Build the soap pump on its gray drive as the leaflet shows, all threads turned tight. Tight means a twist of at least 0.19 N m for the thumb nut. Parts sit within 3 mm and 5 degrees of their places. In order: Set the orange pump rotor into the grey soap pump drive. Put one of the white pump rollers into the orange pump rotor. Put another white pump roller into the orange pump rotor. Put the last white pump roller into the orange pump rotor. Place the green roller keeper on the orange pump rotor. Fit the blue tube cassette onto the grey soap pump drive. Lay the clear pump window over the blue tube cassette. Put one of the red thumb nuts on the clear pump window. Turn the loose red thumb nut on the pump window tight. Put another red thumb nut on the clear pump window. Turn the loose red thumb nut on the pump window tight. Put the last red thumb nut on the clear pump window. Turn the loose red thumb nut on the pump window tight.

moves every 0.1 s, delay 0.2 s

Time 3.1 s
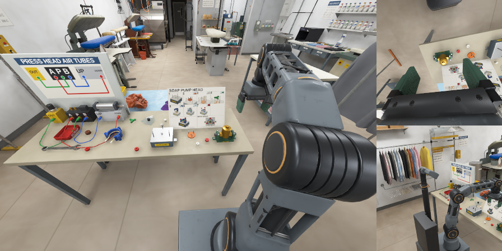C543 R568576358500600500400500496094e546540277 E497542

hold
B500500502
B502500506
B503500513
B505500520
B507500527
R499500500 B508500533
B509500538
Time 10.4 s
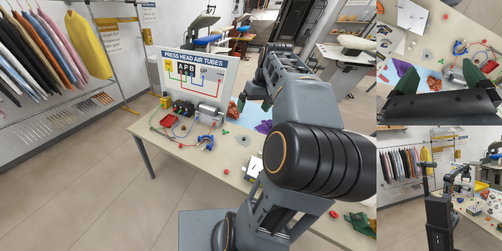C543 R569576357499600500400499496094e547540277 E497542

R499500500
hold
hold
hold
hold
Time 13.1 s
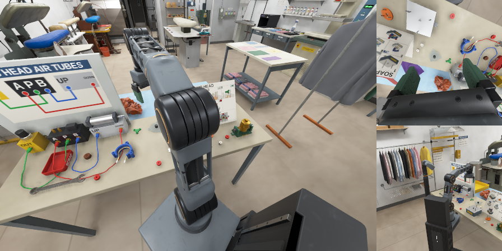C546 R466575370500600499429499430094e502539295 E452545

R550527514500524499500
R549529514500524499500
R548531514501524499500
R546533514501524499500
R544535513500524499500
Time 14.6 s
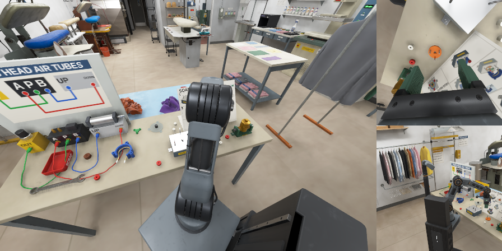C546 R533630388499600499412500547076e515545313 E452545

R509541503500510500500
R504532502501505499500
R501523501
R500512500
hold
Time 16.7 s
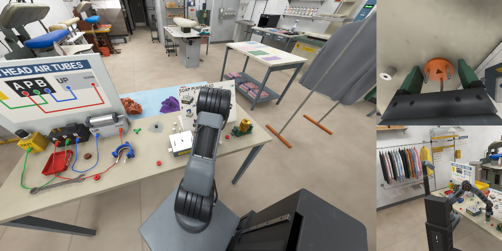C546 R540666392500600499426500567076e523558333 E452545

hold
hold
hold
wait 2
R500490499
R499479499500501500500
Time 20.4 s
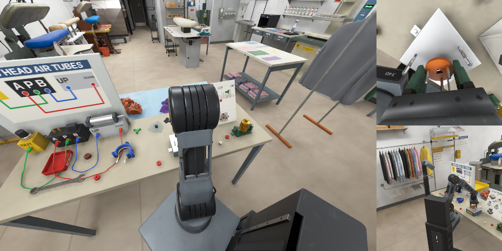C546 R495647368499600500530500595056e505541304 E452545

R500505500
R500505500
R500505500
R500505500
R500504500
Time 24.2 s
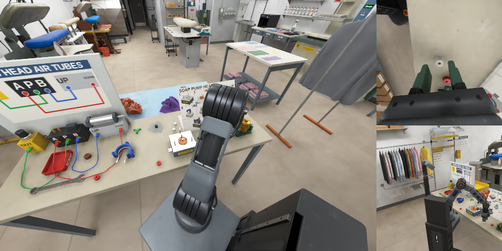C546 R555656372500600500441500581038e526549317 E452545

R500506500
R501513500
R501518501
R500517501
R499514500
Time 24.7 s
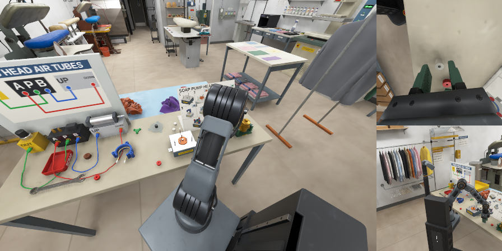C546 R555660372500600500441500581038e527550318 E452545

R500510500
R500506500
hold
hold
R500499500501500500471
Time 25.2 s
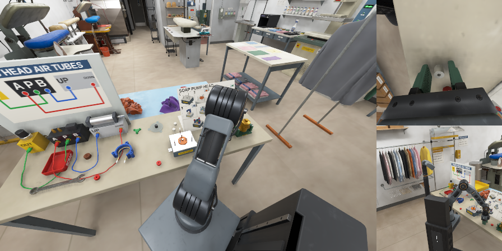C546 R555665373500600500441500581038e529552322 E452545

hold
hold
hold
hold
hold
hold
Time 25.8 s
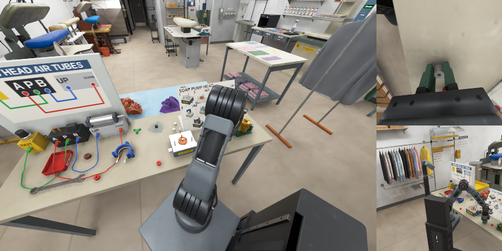C546 R555665373500600501441499581020e529552322 E452545

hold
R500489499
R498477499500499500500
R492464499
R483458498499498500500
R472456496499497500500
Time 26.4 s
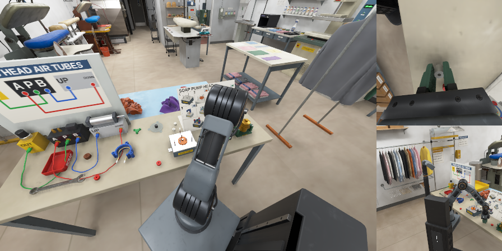C546 R555661372500600501441499581019e527550319 E452545

R463458495500496500500
R457464494500495500500
R452469493500495501500
R449474492500496501500
R447478492500496501500
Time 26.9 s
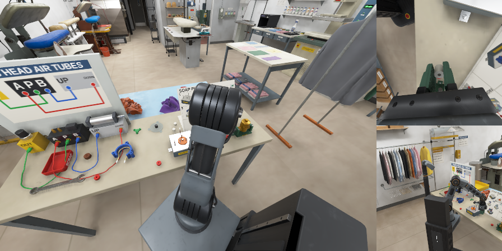C546 R540639371501600501436500577019e516541304 E452545

R445483493500495501500
R443489493500495501500
R444497492499496501500
R446504492500496501500
R455514494500497501500
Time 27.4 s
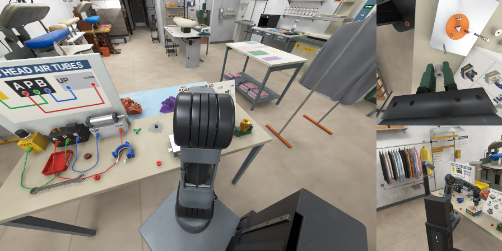C546 R512629367500600501430499572019e508538292 E452545

R467521496500498501500
R481524498
R492521499
R498512500
R499504500
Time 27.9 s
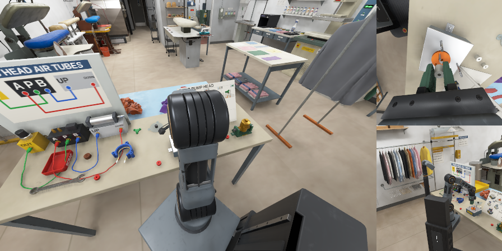C546 R492636364500600501427499569019e506539294 E452545

hold
hold
hold
R500501500500499499500
R500502500
R500504500
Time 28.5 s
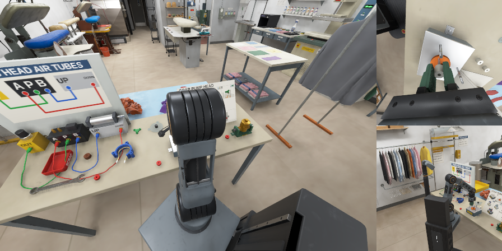C546 R491639364500600501427499569019e505539296 E452545

R500505500
R500506500
R500506500
R501506500
R500505500
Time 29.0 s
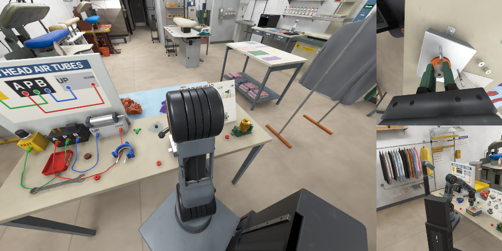C546 R491641364500600501427500568019e505539298 E452545

R500505500
R500506500
R500506500
R500505501
R500505500
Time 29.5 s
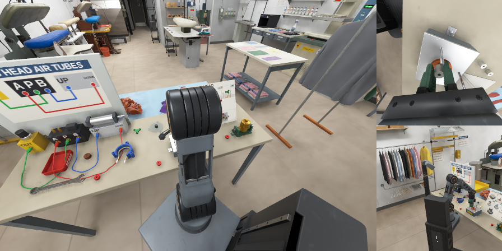C546 R491644364500600501427500568019e504540300 E452545

R500506500
R500506500
R500505500
R500504500
R500504500
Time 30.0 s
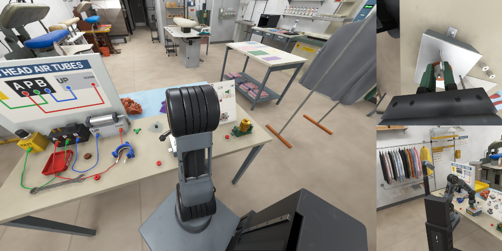C546 R491647364500600501427500568019e504540302 E452545

hold
hold
R500500500
hold
hold
hold
R500500500500500500510
R500500500500500500506
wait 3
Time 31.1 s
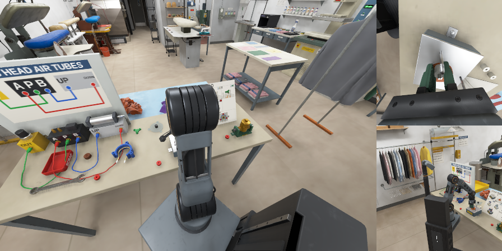C546 R491648364500600501427500568019e504541302 E452545

hold
hold
R500493500
R500483500
R498472505
R496465513500499499500
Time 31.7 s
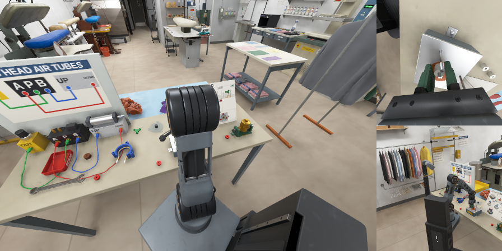C546 R491646364500600501427500568025e504540302 E452545

R491468526499497499500
R487474538499496500513
R484486547499496501500
R483496550500496500500
R483509548500495500500
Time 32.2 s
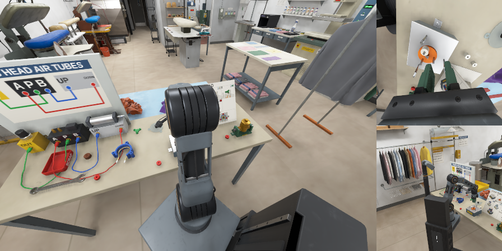C546 R487631376501600500424500565025e504540302 E452545

R483521545500495500500
R486532537501496501500
R490540528501496501500
R494541518501496500500
R496538511501497500500
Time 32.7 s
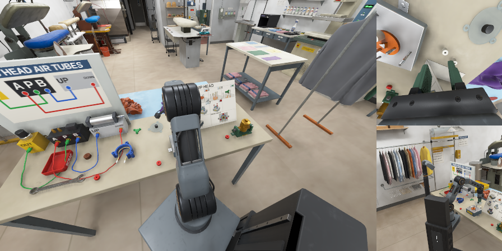C546 R480640399500600500419500559038e498550323 E452545

R498530505
R500521501
R500512500
R500505500500500500500
hold
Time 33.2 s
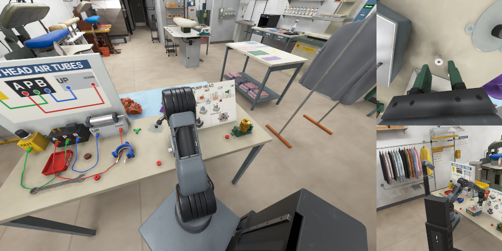C546 R478656403500600500417500556038e495559334 E452545

hold
R500506499
R500513499
R500518499
R500517500
R501514500499499501500
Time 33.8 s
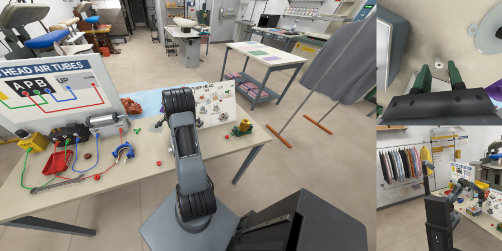C546 R478659403500600500417500556038e495560335 E452545

R501511500
R500506500500500500500
hold
hold
R500499500500500500471
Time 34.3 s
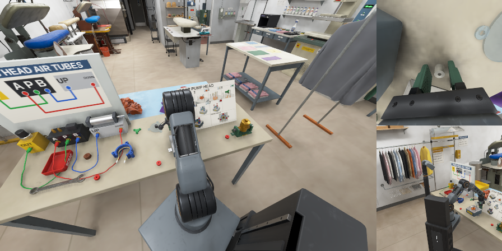C546 R479665403500600499417500555038e495563338 E452545

hold
R500500500
hold
hold
hold
hold
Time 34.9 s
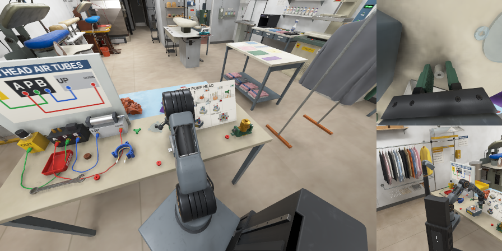C546 R478665403500600499417500556024e495563338 E452545

hold
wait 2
R500489500
R501477499500499500500
R502463498500493500500
R503455495500487500500
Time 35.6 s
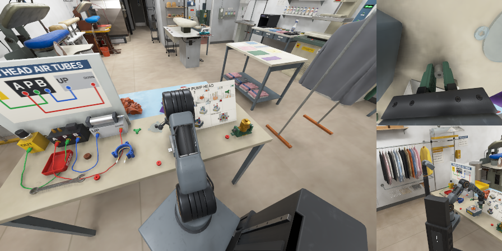C546 R478664402500600499417500556018e495562337 E452545

R505449490500481500500
R509449482500478500500
R514454473500477500500
R518463465499476499500
R522478458499476499500
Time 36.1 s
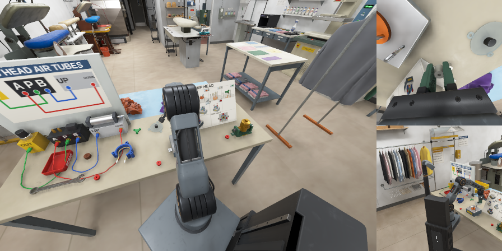C546 R481641398500600500406499533018e498551325 E452545

R524493455499478499500
R521508460499482500500
R515517469499487500500
R509522482499493500500
R505519491500497499500
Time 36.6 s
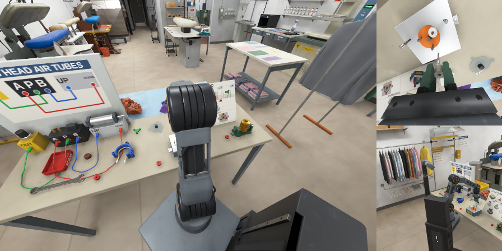C546 R491632378500600500400500494018e504541305 E452545

R502511497
R500504499500500500500
hold
hold
hold
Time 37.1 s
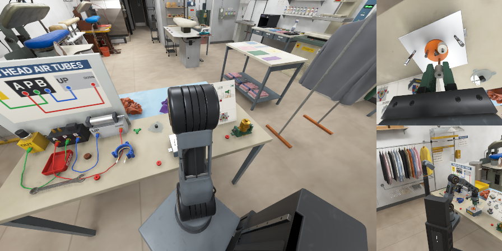C546 R494639373500600500401500488018e505541304 E452545

R500501501
R500502501
R500504501
R500505500
R500506500
R500506500
R500506500
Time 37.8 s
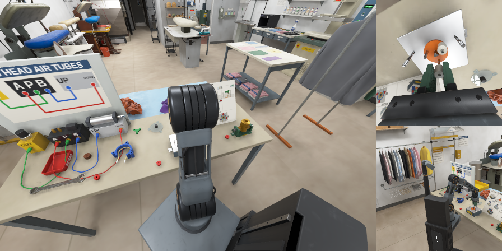C546 R494641373500600499401500488018e504541305 E452545

R500505500
R500505500
R500506500
R500506500
R500505500
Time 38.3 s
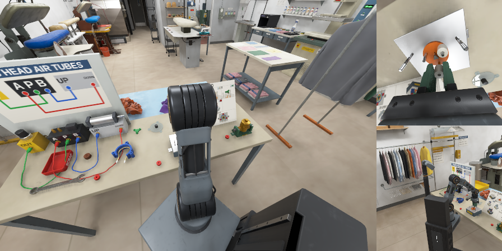C546 R494643373500600499401500488018e504542307 E452545

R500505500
R500506500
R500506500
R500505500
R500504500
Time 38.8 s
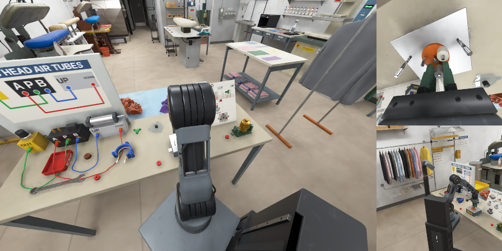C546 R494647373500600499401500488018e504543309 E452545

R500504500
hold
hold
R500500500
hold
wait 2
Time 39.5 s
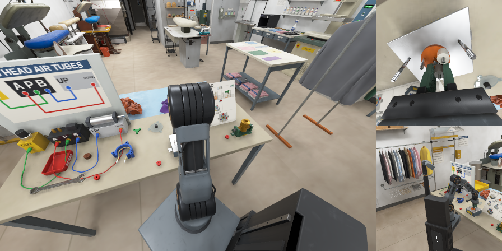C546 R494648373500600499401500488018e504543310 E452545

R500500500500500500510
R500500500500500500507
hold
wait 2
R500493500
R500483500
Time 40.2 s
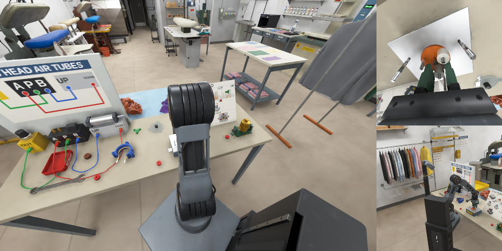C546 R494648373500600500401500488025e504543310 E452545

R499470502501503499500
R497461506502507498513
R491463518506514496500
R484473531509520494500
R480492542511524493500
